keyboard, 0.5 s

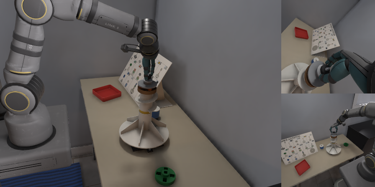R 45 346 808, 0 100 0, 28 1 96, 35, tips 12 15 105, 17 63 105, 3 63 105. Base. Camera 657, 2 47 88, 100 -5 0

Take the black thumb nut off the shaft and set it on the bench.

> d1 f1 e45 x1
